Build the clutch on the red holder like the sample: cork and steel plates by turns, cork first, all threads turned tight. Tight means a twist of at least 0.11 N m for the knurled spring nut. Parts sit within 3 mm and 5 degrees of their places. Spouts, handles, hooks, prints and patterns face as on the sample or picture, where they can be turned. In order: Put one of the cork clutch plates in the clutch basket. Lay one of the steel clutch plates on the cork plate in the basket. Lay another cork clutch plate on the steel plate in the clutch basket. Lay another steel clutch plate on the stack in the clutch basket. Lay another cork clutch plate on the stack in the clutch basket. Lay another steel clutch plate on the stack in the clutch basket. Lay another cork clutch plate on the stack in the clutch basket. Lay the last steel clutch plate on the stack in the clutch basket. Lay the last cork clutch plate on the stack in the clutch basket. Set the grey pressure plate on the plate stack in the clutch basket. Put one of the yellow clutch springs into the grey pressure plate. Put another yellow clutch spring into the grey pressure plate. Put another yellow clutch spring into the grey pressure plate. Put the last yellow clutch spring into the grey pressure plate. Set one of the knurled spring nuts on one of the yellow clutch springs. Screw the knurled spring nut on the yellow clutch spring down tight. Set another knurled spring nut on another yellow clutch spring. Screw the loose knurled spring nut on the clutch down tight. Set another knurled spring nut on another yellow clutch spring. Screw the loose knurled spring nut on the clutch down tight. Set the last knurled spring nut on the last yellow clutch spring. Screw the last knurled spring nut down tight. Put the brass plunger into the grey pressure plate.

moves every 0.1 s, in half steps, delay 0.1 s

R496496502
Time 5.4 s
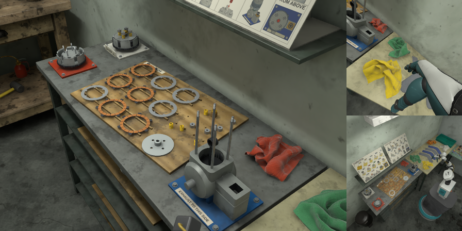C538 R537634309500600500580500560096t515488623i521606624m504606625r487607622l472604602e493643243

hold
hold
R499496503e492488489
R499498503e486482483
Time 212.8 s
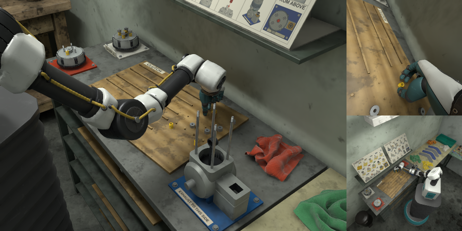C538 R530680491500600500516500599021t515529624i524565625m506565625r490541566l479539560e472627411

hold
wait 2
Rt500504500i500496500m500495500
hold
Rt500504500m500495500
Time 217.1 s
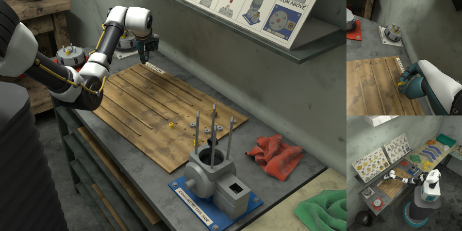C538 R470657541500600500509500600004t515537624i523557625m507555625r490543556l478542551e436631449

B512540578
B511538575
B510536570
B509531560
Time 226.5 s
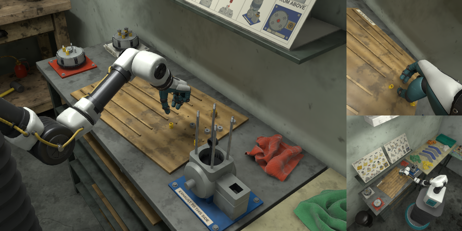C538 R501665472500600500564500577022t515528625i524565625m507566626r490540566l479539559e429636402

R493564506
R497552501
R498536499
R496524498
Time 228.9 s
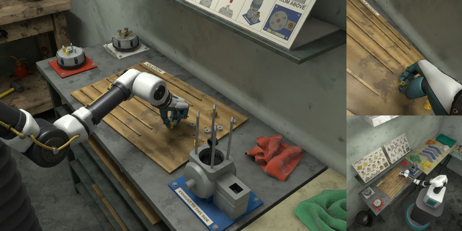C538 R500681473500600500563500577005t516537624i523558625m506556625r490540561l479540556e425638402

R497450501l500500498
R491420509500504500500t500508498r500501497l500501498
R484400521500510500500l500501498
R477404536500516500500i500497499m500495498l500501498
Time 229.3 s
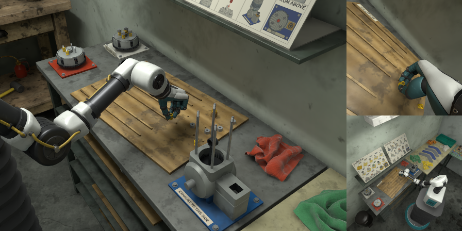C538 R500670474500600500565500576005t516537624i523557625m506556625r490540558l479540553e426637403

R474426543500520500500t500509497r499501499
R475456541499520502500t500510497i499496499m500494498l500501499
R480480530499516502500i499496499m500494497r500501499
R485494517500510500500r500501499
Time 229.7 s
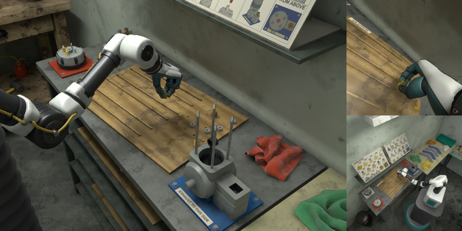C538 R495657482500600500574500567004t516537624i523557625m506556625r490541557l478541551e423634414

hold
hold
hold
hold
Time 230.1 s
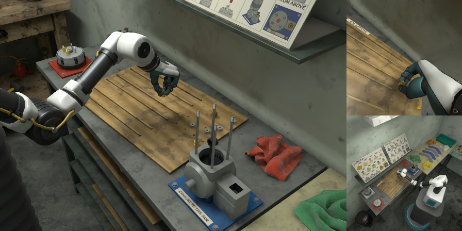C538 R494657484500600500576500565004t516537624i523557625m506555625r490542556l478542551e421633416

B500500501
B502503507
B504507519
B507511533
B510515546
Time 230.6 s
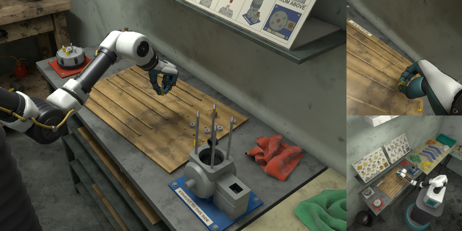C538 R492657487500600500575500566004t516537624i523557625m506555625r490542556l478542551e420633419

R497498505 B512519557
B514523566
B515525573
B515526577
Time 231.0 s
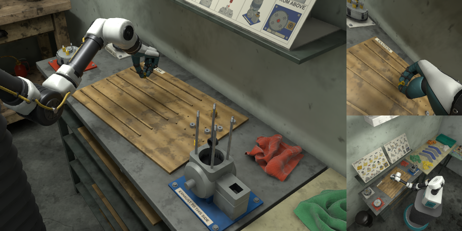C538 R474657517500600500563500577004t516537624i523557625m506555625r490542556l478542551e413633438

B515526579
B515527579
B515526576
B514524570
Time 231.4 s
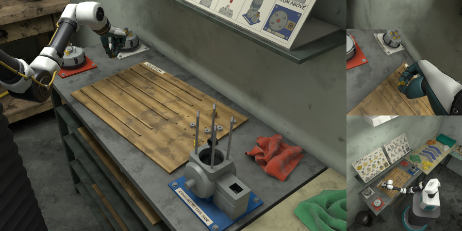C538 R440657552500600500544500590004t516537624i523557625m506555625r490542556l478542551e398633461

B513521564
B511518554
B509514543
B506510530
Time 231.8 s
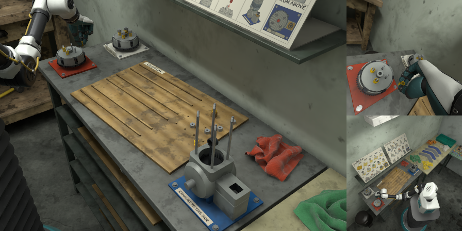C538 R406657575500600500527500596004t516537624i523557625m506555625r490542556l478542551e383633478

B504505516
hold
hold
hold
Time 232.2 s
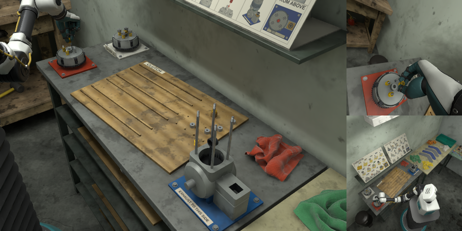C538 R395657581500600500521500598004t516537624i523557625m506555625r490542556l478542551e378633482

hold
hold
Rt499510497r500501499
hold
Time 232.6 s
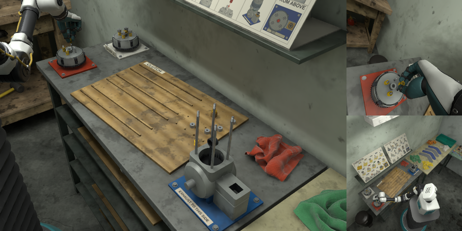C538 R395657580500600500522500598004t516537624i523557625m506555625r490542556l478542551e378633482

hold
hold
R514502492500502500500
R526508489500504500500
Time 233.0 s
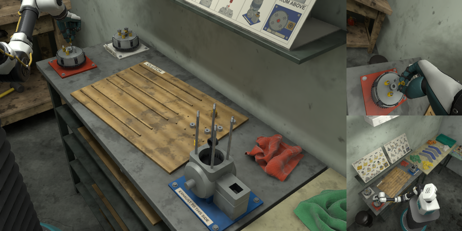C538 R395657580500600500522500598004t516537624i523557625m506555625r490543556l478542551e378633482

R522512490500504500500
R511512494
R503512496
R498514496
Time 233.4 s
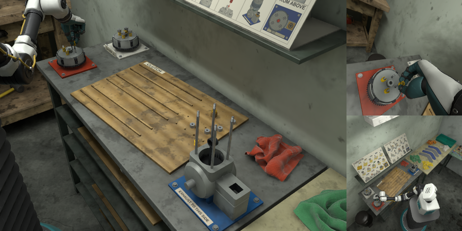C538 R400660579500600500524500597004t516537624i523557625m506555625r490543556l478542551e381635480

R496522497
R496530497
R497526499
R499516498
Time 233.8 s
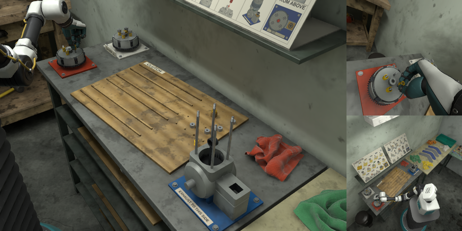C538 R400665579500600500524500597004t516537624i523557625m506555625r490543556l478542551e381635479

R499506498
hold
hold
hold
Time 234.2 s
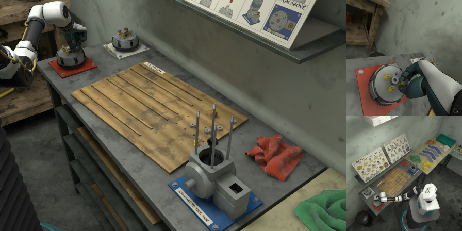C538 R400668579500600500524500597004t516537624i523557625m506555625r490543556l478542551e381636479

Rt499505499i500498500m500497499
Rt500499500i500499500m500499500
Rt500498500i500502500m500502500
Rt500496500i500505500m500504500
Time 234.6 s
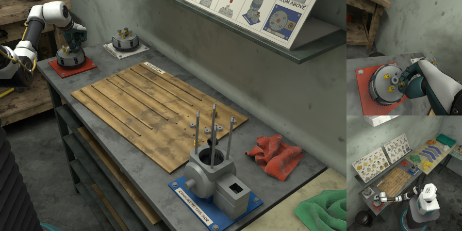C538 R400668579500600500524500597007t516535625i524557625m506556625r490543556l478542551e381636479

Rt500495500i500507500m500508500r500499502l500499501
Ri500507500m500507500r500497503l500500503
Ri500502500m500504500r500498506l501498505
Rr500499504l500499503
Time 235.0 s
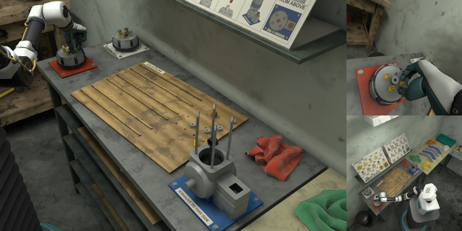C538 R400668579500600500524500597019t516530625i523565625m506564625r490540559l478541554e381636479

Rt499500500r500500503l501498504
Rr500500502
Rr500500502l501499503
Rr500500502
R497490499r500500502l500500502
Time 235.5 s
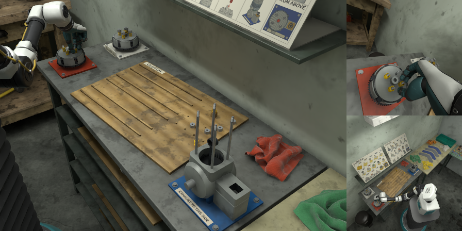C538 R400668579500600500524500597018t515530625i523563625m506564625r490540563l479539558e381636479

R497480499r500500502
R496470497r500500502
R498462496
R499460498
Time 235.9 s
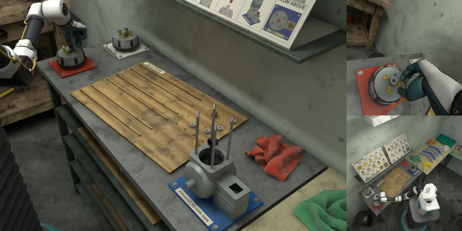C538 R400665579500600500524500597018t515530625i523563625m506564625r490540565l479539560e381635479

R499468498
R499482498
hold
R497496499
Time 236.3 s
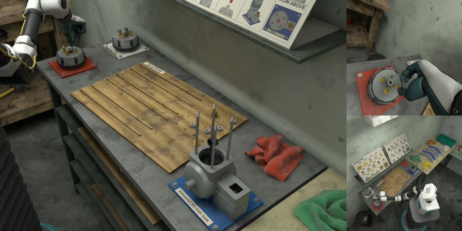C538 R400659579500600500524500597018t515530625i523563625m506564625r490540566l479539560e381634481

R496496497
hold
B499498496
B495494484
B489488467
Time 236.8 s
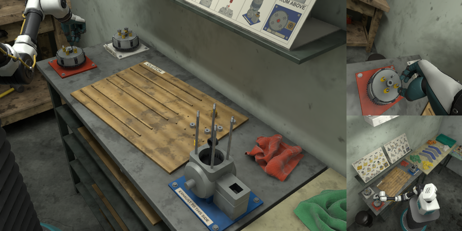C538 R400659579500600500524500597018t515530625i523563625m506564625r490540566l479539560e381634481

B484482451
B480477439
B477474432
B477474430
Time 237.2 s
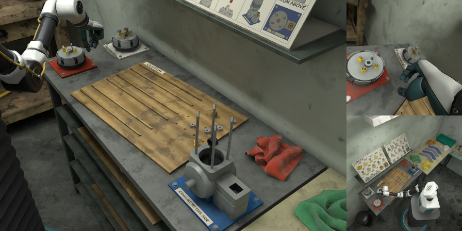C538 R430659559500600500539500592018t515530625i523563625m506564625r490540566l479539560e398635462

B478476434
B481479442
B486484456
B491490472
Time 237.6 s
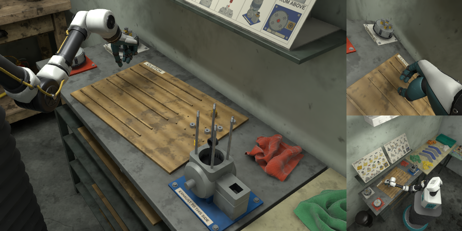C538 R458659533499600500553500585018t515530625i523563625m506564625r490540566l479539560e409634447

hold
hold
hold
hold
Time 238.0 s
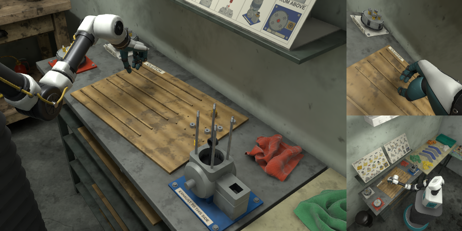C538 R465659525500600500557500582018t515530625i523563625m506564625r490540566l479539560e412634441

hold
hold
hold
hold
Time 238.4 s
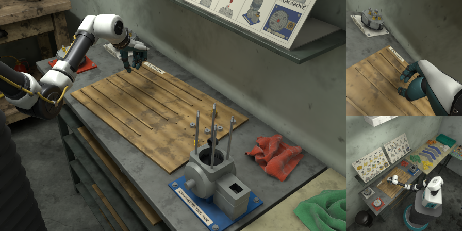C538 R465659525500600500557500582018t515530625i523563625m506564625r490540566l479539560e412634441

hold
hold
R511496481500506500500t500498499i500502500m500502500
R528496458500512500500
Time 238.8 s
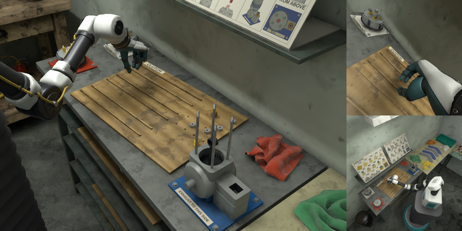C538 R465659525500600500557500582018t515530625i523563625m506564625r490540566l479539560e412634441

R546498434500518500500t500498500
R557496422500522500500
R560496415500524500500
R563496414500524500500
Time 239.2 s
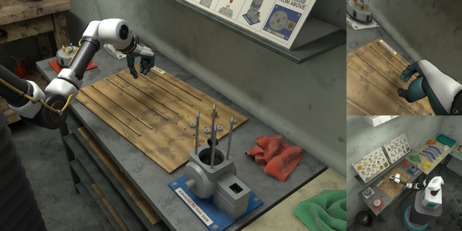C538 R474659514499600500566500575022t515528624i524565625m507566625r490540566l479539560e418637432

R560498415500524500500
R560500415498524499500
R560506415498524499500
R562512416500524500500
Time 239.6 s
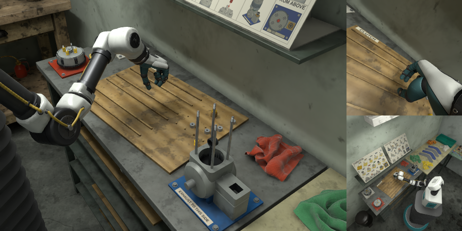C538 R489659494500600500580500560022t515528625i524565625m507566625r490540566l479539560e432638412

R560518417500524500500
R560522417500524500500
R559524419500524500500
R560524417498524499500
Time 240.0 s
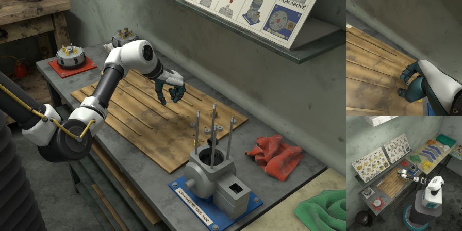C538 R502664477500600501589500546022t515528625i524565625m507566625r490540566l479539560e442633395

R560524417498524499500
R557522422500522500500
R549518431500520500500
R540514445500516500500
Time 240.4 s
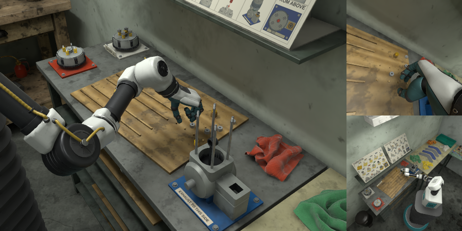C538 R513669462500600500595500532022t515528625i524565625m507566625r490540566l479539560e448626384

R530510459498512499500
R518504476
R506500490500502500500
R501498496500502500500
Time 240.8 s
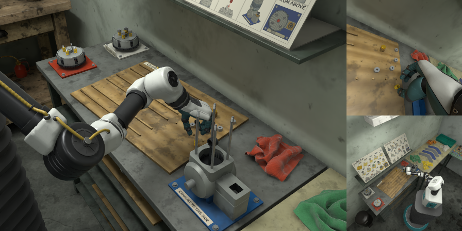C538 R520672453500600500597500524022t515528625i524565625m507566625r490540566l479539560e452622378

hold
hold
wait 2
R497496503
hold
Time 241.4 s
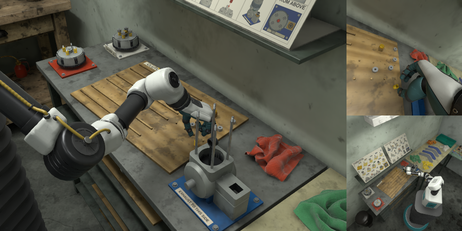C538 R520672452500600500597500523022t515528625i524565625m507566625r490540566l479539560e452621378

R497498503
R499498502
hold
hold
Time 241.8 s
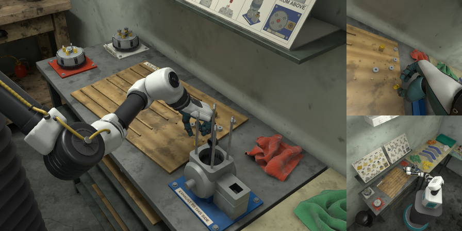C538 R520672453500600500597500523022t515528625i524565625m507566625r490540566l479539560e452622378

R497512500
R496528499
R496534499
R497528500
R499522502
